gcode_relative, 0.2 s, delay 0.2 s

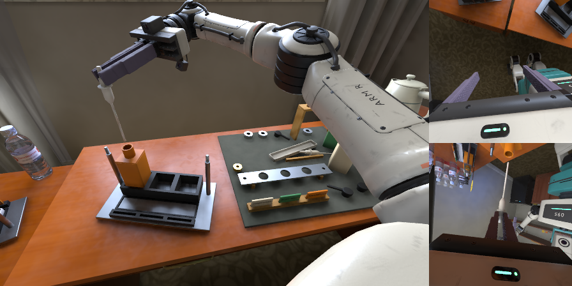R 541 -75 324, -32 91 -26, -94 -33 0, 12. L 280 301 366, 0 0 -100, 0 -100 0, 128. Base. Head -34 37. Camera 142 -48 432, 66 -44 -61, -56 -83 0

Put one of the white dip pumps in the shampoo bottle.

T1 G91 G1 X0.0 Y0.0 Z0.0 A0.0 B0.0 C0.0 S0.0
